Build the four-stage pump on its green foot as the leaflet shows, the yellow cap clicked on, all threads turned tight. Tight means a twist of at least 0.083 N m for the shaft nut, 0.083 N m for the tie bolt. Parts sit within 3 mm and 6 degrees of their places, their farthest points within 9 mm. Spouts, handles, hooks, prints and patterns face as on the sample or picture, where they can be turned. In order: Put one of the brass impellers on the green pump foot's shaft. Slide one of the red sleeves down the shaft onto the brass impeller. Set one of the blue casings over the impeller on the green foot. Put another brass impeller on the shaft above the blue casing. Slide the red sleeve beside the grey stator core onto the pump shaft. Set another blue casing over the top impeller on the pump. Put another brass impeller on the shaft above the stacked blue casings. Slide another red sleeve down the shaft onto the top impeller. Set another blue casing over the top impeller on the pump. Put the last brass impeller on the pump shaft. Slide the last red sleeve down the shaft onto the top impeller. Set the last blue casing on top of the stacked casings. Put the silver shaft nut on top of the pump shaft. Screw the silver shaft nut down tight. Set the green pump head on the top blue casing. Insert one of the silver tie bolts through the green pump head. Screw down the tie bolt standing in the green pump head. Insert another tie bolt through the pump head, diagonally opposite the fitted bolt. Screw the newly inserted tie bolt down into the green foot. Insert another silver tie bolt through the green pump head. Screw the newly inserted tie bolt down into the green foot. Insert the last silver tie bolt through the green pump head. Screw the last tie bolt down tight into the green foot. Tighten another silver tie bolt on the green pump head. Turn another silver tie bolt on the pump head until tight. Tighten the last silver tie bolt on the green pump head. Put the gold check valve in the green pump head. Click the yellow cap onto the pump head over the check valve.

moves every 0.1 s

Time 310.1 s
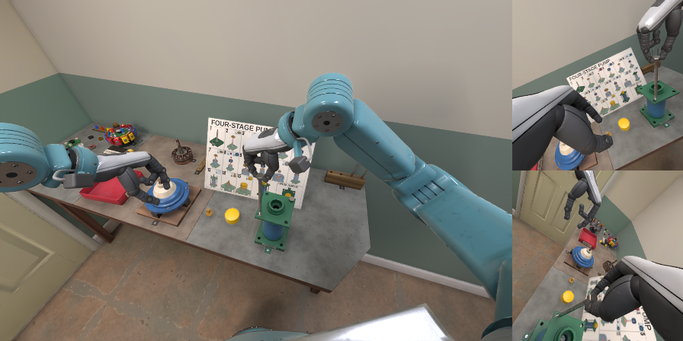C546 R501584327501600500415500553004t516534624i516560625m507545563e582575306 L445587316533594492478500403015t515474625i515432626m507456574e372556245

hold
hold
hold
R500500501
hold
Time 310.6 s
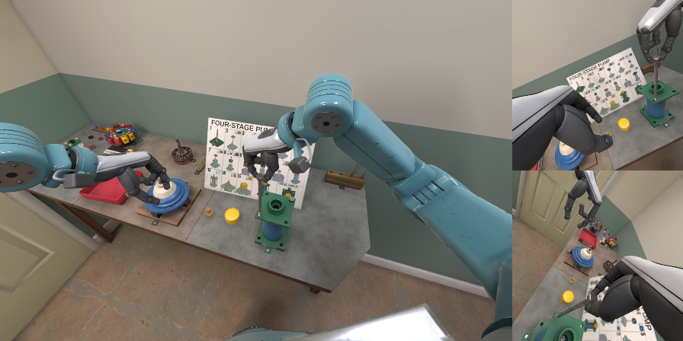C546 R501584327501600500415500553004t516534624i516560625m507545563e582575306 L445587316533594492478500403015t515474625i515432626m507456574e372556245

R499500501
R499500501
R500500501
hold
hold
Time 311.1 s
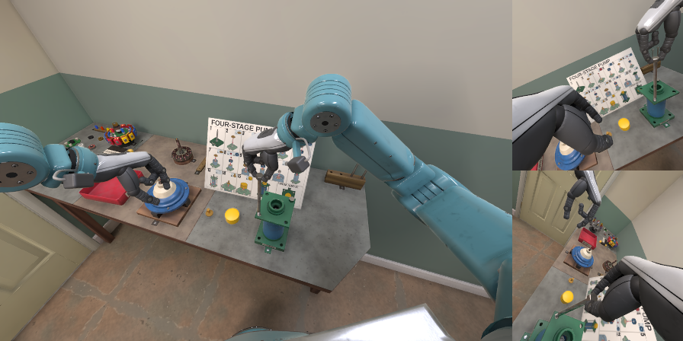C546 R501584327501600500415500553004t516534624i516560625m507545563e581575306 L445587316533594492478500403015t515474625i515432626m507456574e372556245

hold
hold
R500500501
hold
hold
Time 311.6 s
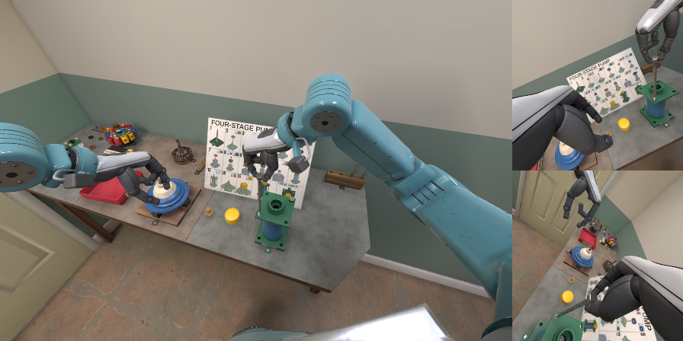C546 R501584328501600500415500553004t516534624i516560625m507545563e581575306 L445587316533594492478500403015t515474625i515432626m507456574e372556245

R501500500
hold
hold
R500500500
hold
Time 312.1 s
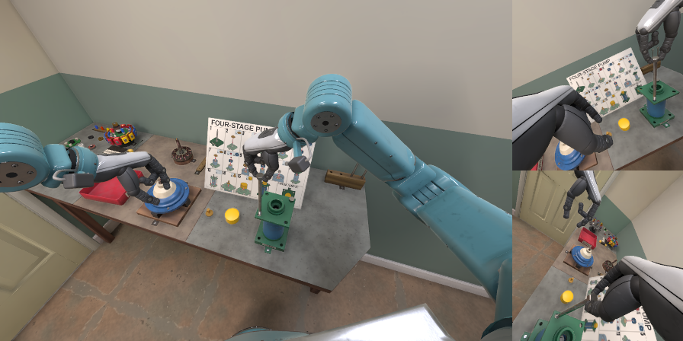C546 R501584328501600500415500553004t516534624i516560625m507545563e582575306 L445587316533594492478500403015t515474625i515432626m507456574e372556245

hold
hold
hold
hold
hold
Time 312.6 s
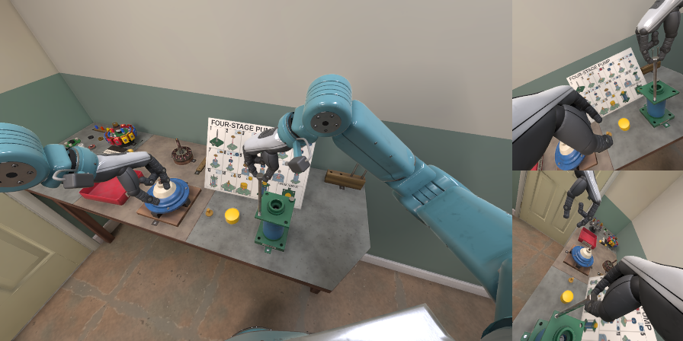C546 R501584328501600500415500553004t516534624i516560625m507545563e582575306 L445587316533594492478500403015t515474625i515432626m507456574e372556245

R499500499
hold
hold
hold
R500499500
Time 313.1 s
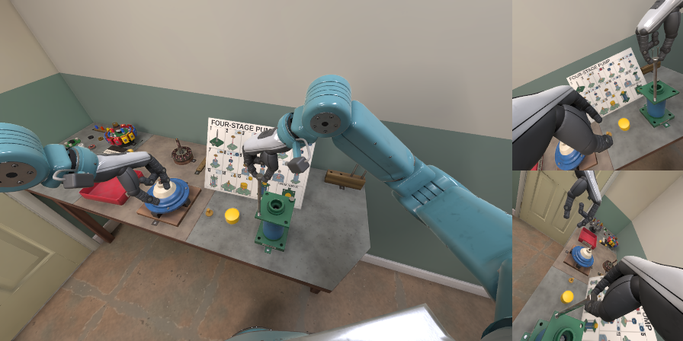C546 R501584327501600500415500553004t516534624i516560625m507545563e582575306 L445587316533594492478500403015t515474625i515432626m507456574e372556245

hold
hold
hold
R500500499
R499500499
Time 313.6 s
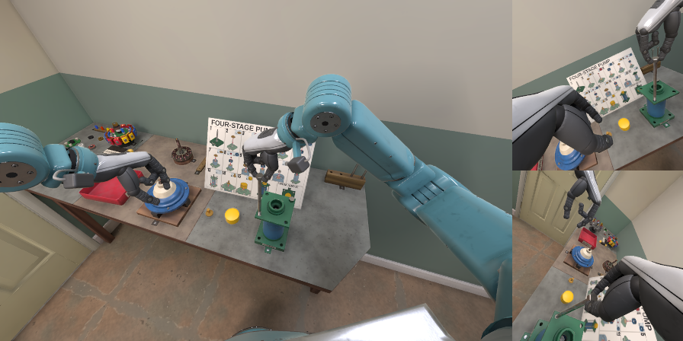C546 R501584327500600500415500553004t516534624i516560625m507545563e582575306 L445587316533594492478500403015t515474625i515432626m507456574e372556245

hold
hold
hold
hold
hold
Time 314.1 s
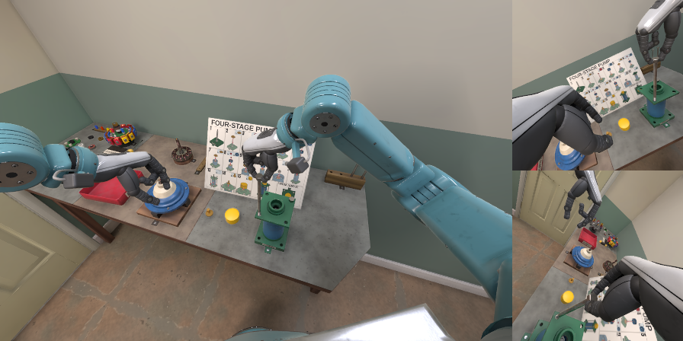C546 R501584327501600500415500553004t516534624i516560625m507545563e581575306 L445587316533594492478500403015t515474625i515432626m507456574e372556245

hold
R501499501
hold
hold
hold
R500500500
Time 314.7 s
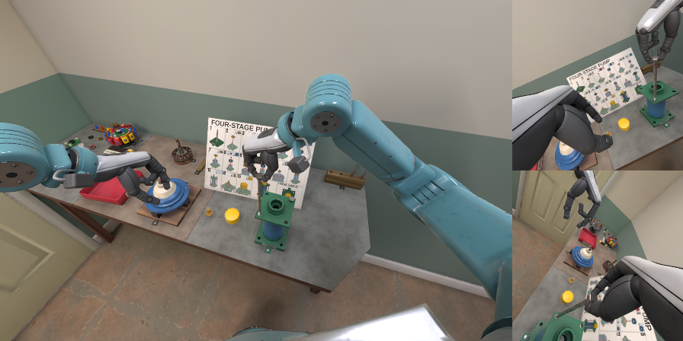C546 R501584327501600500415500553004t516534624i516560625m507545563e582575306 L445587316533594492478500403015t515474625i515432626m507456574e372556245

hold
hold
R501500501
hold
hold
R500500500
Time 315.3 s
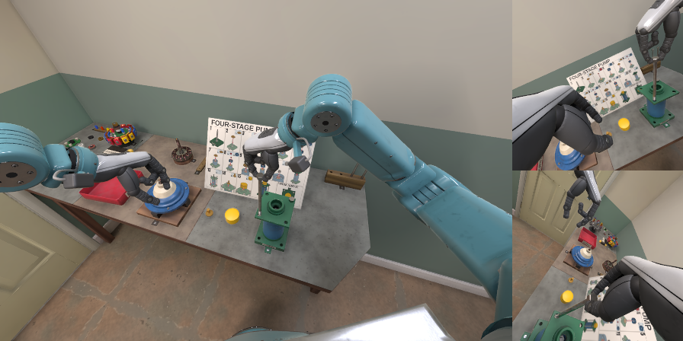C546 R501584328501600500415500553004t516534624i516560625m507545563e582575306 L445587316533594492478500403015t515474625i515432626m507456574e372556245

hold
hold
hold
hold
R499500499
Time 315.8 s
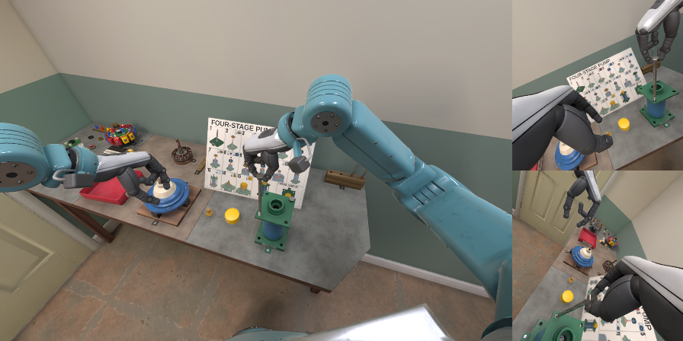C546 R501584328501600500415500553004t516534624i516560625m507545563e582575306 L445587316533594492478500403015t515474625i515432626m507456574e372556245

hold
hold
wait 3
R500501500
R500503500
R500504500
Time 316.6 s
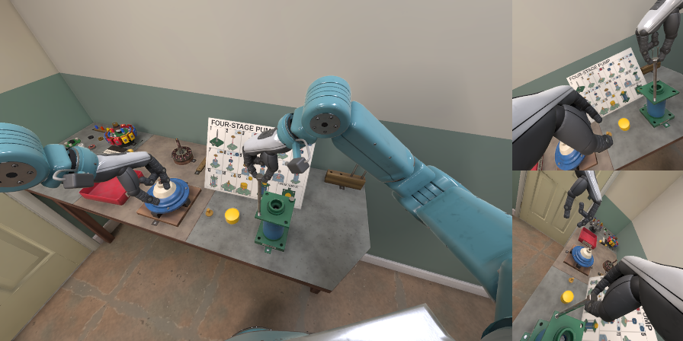C546 R501585327501600500415500553004t516534624i516560625m507545563e582576306 L445587316533594492478500403015t515474625i515432626m507456574e372556245

hold
hold
hold
R500506499
R500513499
